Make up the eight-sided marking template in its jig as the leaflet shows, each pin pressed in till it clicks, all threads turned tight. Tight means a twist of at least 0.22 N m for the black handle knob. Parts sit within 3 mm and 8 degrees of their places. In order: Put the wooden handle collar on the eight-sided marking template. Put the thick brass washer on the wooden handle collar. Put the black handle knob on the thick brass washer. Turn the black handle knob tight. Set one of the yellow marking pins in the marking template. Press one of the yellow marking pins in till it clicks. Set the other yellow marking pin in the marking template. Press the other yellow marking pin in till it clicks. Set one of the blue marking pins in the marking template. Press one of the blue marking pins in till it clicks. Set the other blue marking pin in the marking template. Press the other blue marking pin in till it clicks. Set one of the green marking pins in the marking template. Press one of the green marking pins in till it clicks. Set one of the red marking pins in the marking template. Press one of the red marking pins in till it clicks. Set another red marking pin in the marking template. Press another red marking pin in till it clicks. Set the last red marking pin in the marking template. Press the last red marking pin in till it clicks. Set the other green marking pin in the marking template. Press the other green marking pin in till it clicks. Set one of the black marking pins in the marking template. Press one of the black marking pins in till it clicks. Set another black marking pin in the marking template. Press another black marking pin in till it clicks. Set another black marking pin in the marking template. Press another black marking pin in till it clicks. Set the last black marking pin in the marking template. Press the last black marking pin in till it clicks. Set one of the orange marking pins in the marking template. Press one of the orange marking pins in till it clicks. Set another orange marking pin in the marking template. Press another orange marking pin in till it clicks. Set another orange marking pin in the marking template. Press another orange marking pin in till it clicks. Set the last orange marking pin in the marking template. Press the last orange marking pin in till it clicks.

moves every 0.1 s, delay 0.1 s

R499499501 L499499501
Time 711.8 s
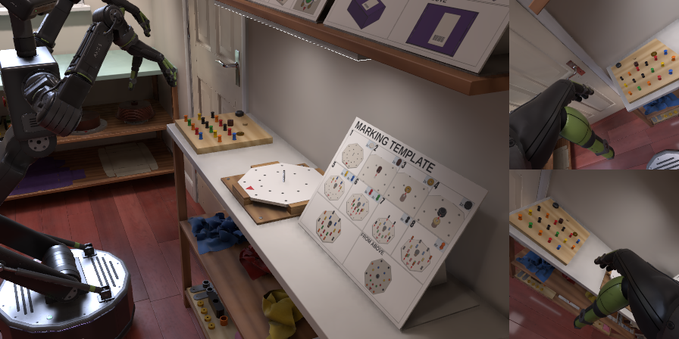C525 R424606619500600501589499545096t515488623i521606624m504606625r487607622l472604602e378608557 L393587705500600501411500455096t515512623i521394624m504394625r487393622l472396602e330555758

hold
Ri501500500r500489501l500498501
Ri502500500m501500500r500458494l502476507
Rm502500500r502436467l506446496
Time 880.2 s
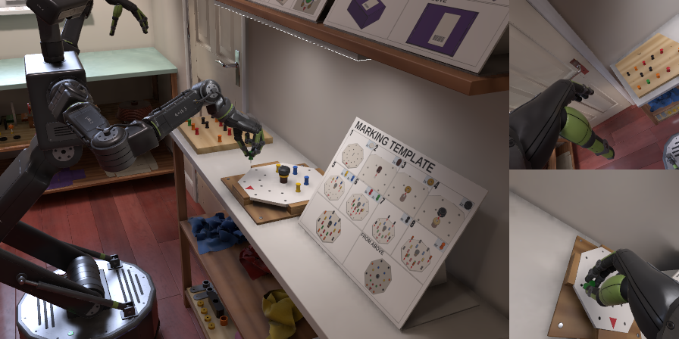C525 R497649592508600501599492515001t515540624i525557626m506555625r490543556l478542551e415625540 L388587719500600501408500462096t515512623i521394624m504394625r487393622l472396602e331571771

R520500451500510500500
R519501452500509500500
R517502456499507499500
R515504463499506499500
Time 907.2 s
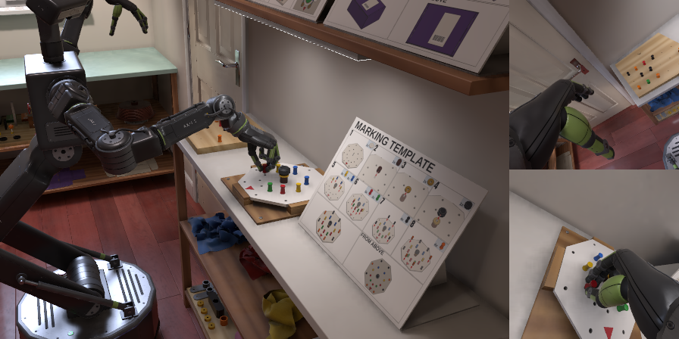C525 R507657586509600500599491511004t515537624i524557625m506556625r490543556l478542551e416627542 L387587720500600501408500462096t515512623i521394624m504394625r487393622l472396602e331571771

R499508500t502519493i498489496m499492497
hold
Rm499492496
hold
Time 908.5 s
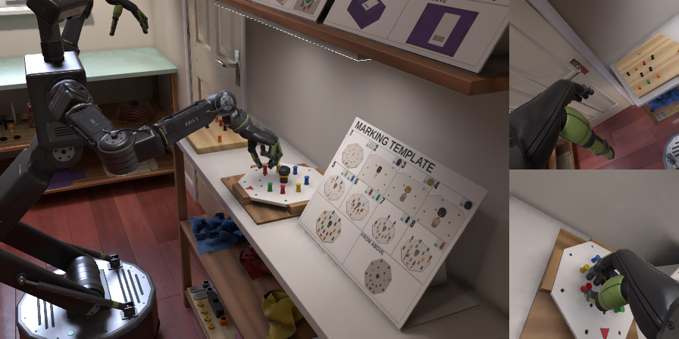C525 R508653586508600501599492511015t515532624i525563626m506562625r490542558l478541553e418627543 L388587719500600501408500462096t515512623i521394624m504394625r487393622l472396602e331571771

Rr500500504l500500503
R499499500r500500502l500500502
Rr500500502
Rr500500502
Rt500504501i500495500m500496501r500499502l501499502
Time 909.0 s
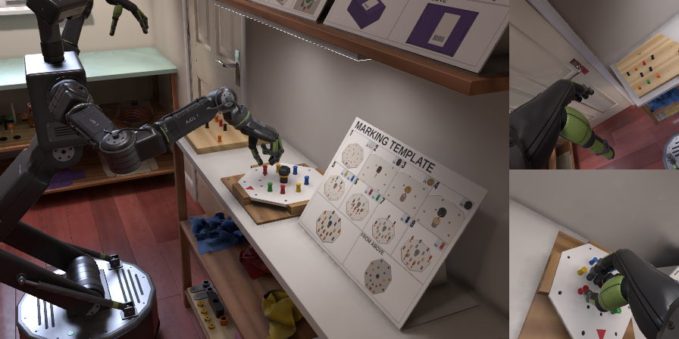C525 R508652586508600501599492511016t515532624i524562626m506563625r490541564l478540558e418627544 L388587719500600501408500462096t515512623i521394624m504394625r487393622l472396602e331571771

hold
Rt500505500i500494500m500495500
R499499500t500506500i500494500m500494500
Rt500506500i500494500m500494500
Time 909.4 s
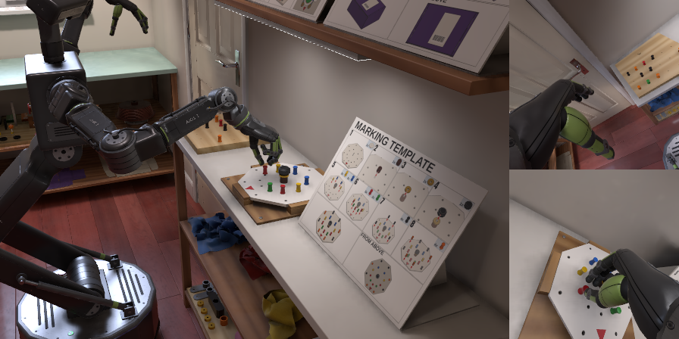C525 R508652586508600501599492511007t515536625i524557626m506558626r490540566l479539560e418627544 L388587719500600501408500462096t515512623i521394624m504394625r487393622l472396602e331571771

R499499501t500505500i500494500m500495500
Rt500504499i500497499m500498499
Rt500506498i499496499m500497499r500501498l500500498
R499500501m500497499r500500497l500500497
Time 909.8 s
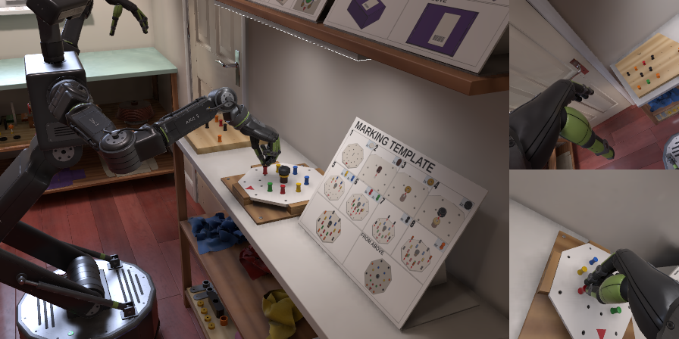C525 R508652586508600501599492511000t515541625i524551626m506553625r490540566l479539560e418627544 L388587719500600501408500462096t515512623i521394624m504394625r487393622l472396602e331571771

R499503501
R499506500i500499499r500500497l500501498
R499509500
R499512500l500501499
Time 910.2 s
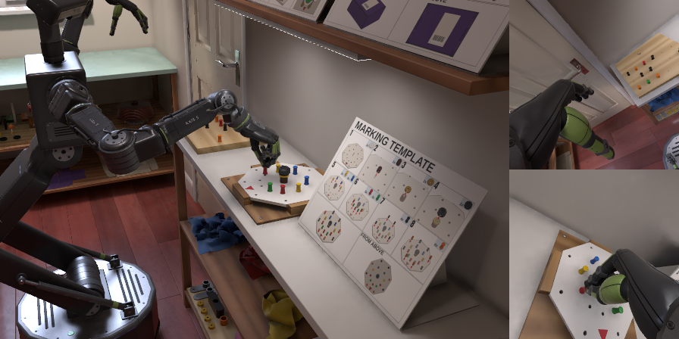C525 R508653586509600501599491511000t514542624i523549625m507551625r490540562l479539557e418628543 L388587719500600501408500462096t515512623i521394624m504394625r487393622l472396602e331571771

R499518500t501505499i500499499
R500521500r500501499l500500499
hold
hold
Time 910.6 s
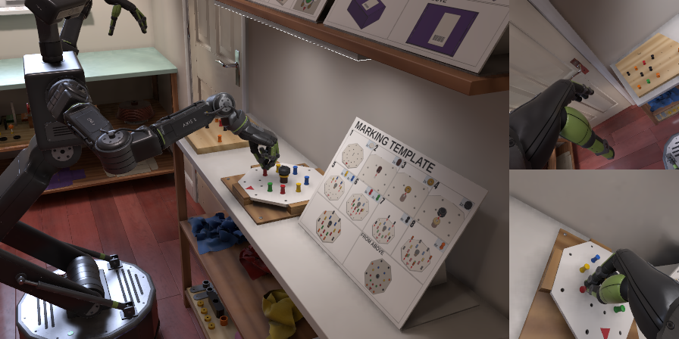C525 R507655586510599501599490511000t514543624i524549625m507552626r490541561l478540556e417628543 L387587720500600501408500462096t515512623i521394624m504394625r487393622l472396602e331571771

hold
R501503501t501502499i499500500m500498499
R501492503t501495500i501509502m500504500r500500502l501500502
R498485510500499501500t501488501i500510500m500511500r499500503l501499504
R493482520500497500500t501487500i502515501m500513500
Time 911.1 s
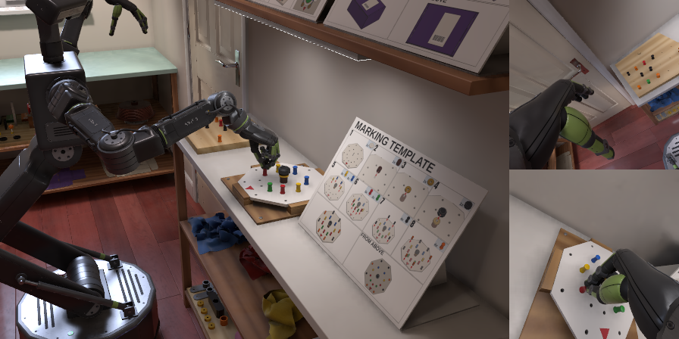C525 R508654586508600501599492511000t514541624i523550626m507553625r490541561l479540556e418628543 L388587719500600501408500462096t515512623i521394624m504394625r487393622l472396602e331571771

R486486535500495499500i501515500r500500502l500500502e508501507
R482492547500493500500i500508500r500500502l500500501e511502510
R481496553500491500500i499502499
R481499554500489500500r500499501
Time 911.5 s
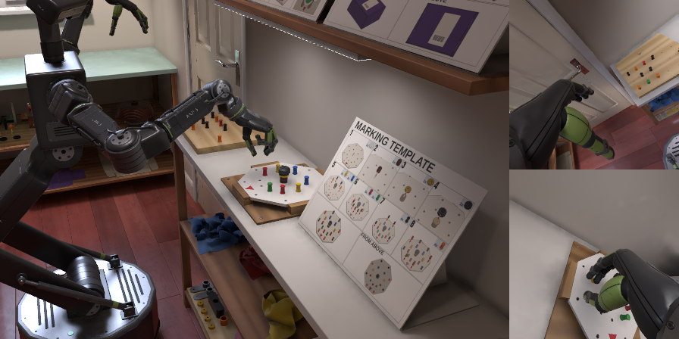C525 R503649600508600501598492518021t515529624i524566626m507565625r490541565l479539559e422628547 L388587719500600501408500462096t515512623i521394624m504394625r487393622l472396602e331571771

R480501554500488500500r500499501
R480501554500488500500
R480500554500487500500
R480500554501487500500
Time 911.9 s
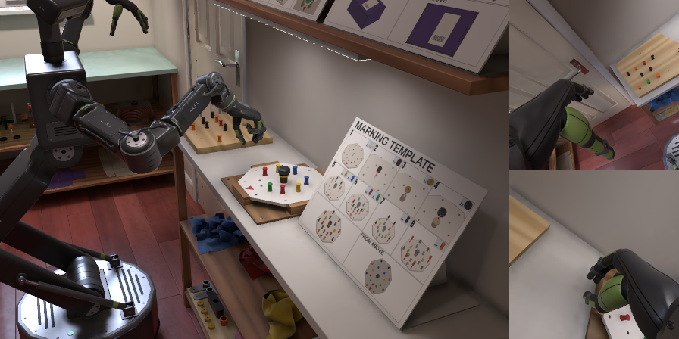C525 R495650623508600502594492534022t515528624i524565625m507565625r490540566l479539559e429632555 L388587719500600501408500462096t515512623i521394624m504394625r487393622l472396602e331571771

R480501554501487500500
R480501553500486500500
R481501553500486500500e517503533
R481501553500487500500
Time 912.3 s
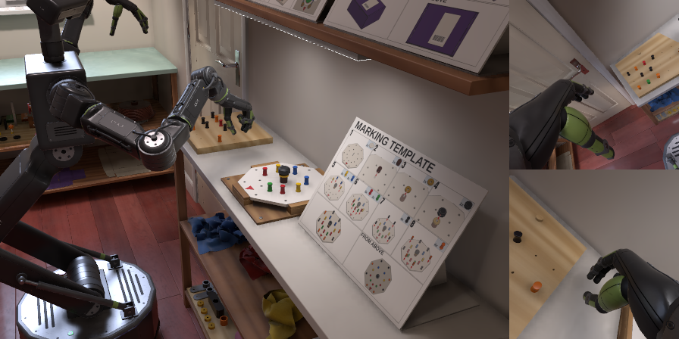C525 R487650646507600504585492552022t515528624i524565625m507565625r490540566l479539559e436636568 L388587720500600501408500462096t515512623i521394624m504394625r487393622l472396602e331571771

R480500553500488500500
R480501553500488500500
R480501553501489500500
R480502552501490500500
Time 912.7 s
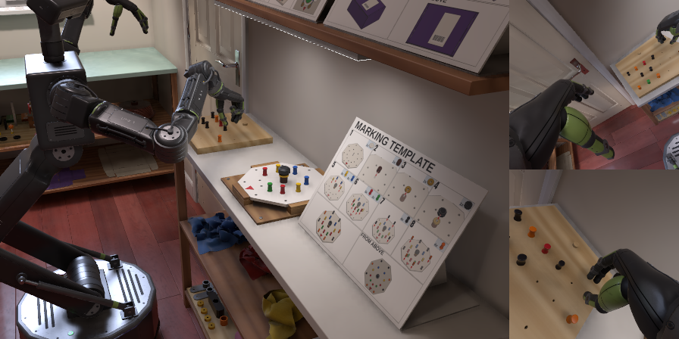C525 R479651669506600505574492567022t515528624i524565625m507565625r490540566l479539559e443638584 L388587720500600501408500462096t515512623i521394624m504394625r487393622l472396602e331571771

R482504549500492500500
R484506543500494500500
R488509529501496500500
R493510515
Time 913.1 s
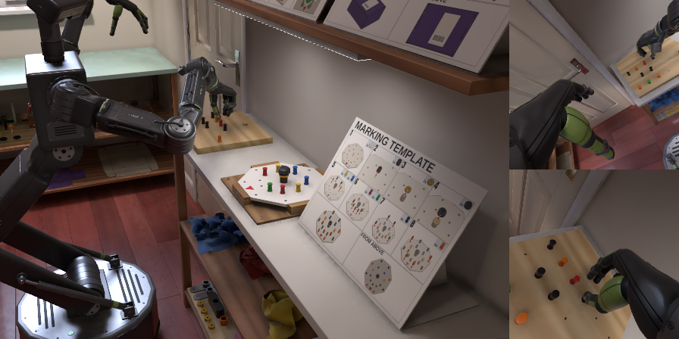C525 R471654691505600505565493576022t515528624i524565625m507565625r490540566l479539559e445639601 L388587720500600501408500462096t515512623i521394624m504394625r487393622l472396602e331571771

R497507505
hold
hold
hold
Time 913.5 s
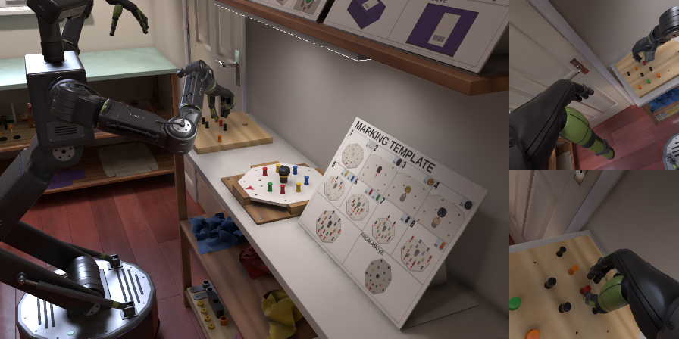C525 R470657695505600506564492577022t515528624i524565625m507565625r490540566l479539559e445641604 L388587720500600501408500462096t515512623i521394624m504394625r487393622l472396602e331571771

hold
hold
R500499498
R500499497
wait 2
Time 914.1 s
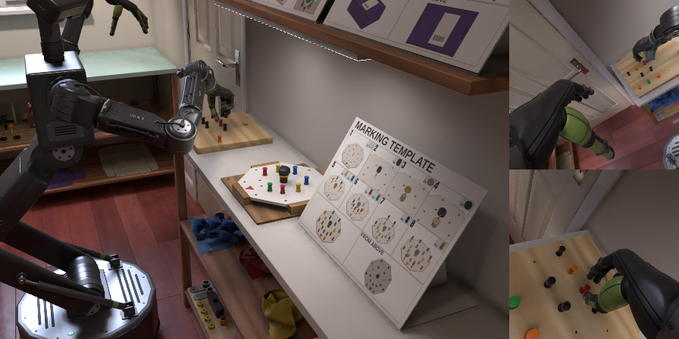C525 R470657695505600506564492577022t515528624i524565625m507565625r490540566l479539559e445641604 L388587720500600501408500462096t515512623i521394624m504394625r487393622l472396602e331571771

hold
R499506499t500505500i500495500m500495500
R499512499
R500513498i500495500m500495500
R500509498t500504500i500495500m500494500
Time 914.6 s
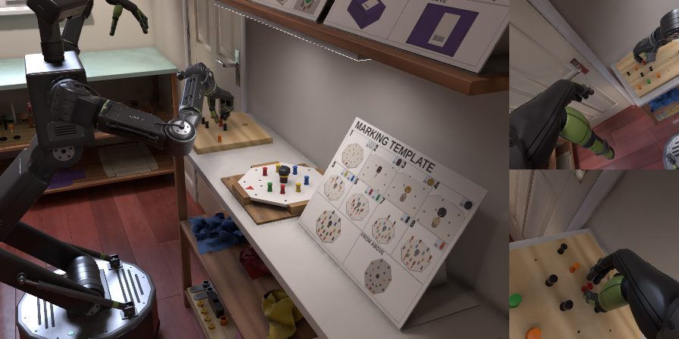C525 R470660695505600506564492577015t515532624i524562625m507562626r490540566l479539559e444643603 L388587720500600501408500462096t515512623i521394624m504394625r487393622l472396602e331571771

Rt500504500i500495500m500495500
R499500500500499499500i500495500m500494500
Rt500499500i500499500m500494500
R499499499500500500500t500504499i499497499m499498499
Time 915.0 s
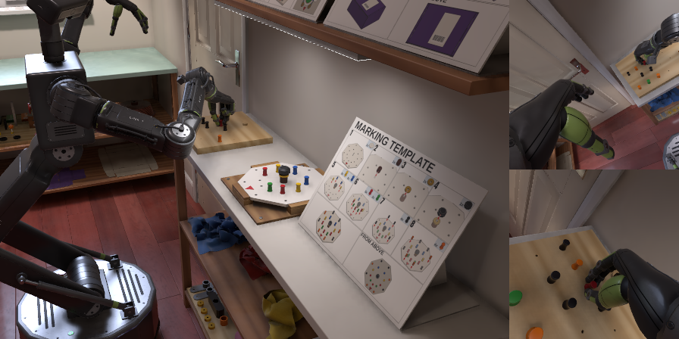C525 R470662695505600506563492577007t515534625i524557626m507557626r490540566l479539559e444644602 L388587720500600501408500462096t515512623i521394624m504394625r487393622l472396602e331571771

Rt501510497i499496498m499497497r500500498l500500498
Rt501512496i499495498r500500497l501500497
R500497499m500496498
R500488499i499494498r500500497l501501497e503491500
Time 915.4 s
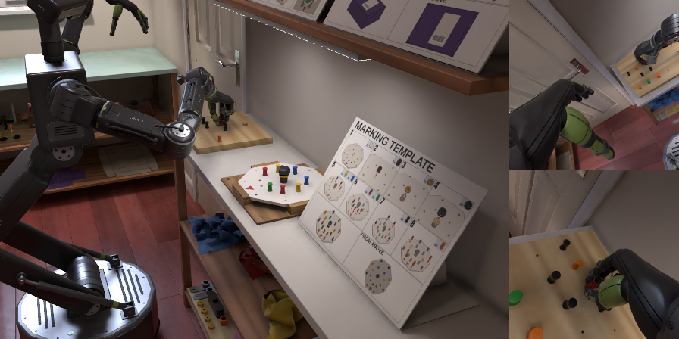C525 R470662695505600506563492577005t516536624i524556625m506555625r490540564l479539558e444644602 L388587720500600501408500462096t515512623i521394624m504394625r487393622l472396602e331571771

R500479499m500495498r500500497
R501473494500501500500t500510497l500500498
R503472486500502500500r500500497l500500498
R507477471500504500500l500500498
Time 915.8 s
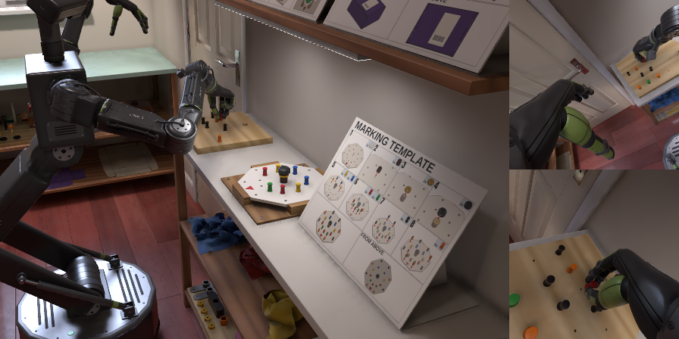C525 R470655694505600506564492577005t516536624i524556625m506555625r490540561l479540555e445640603 L388587720500600501408500462096t515512623i521394624m504394625r487393622l472396602e331571771

R510484458500506500500r500501497l500501498
R513491450500508500500l500501498
R514495447500508500500
R514498447500509500500r500501498
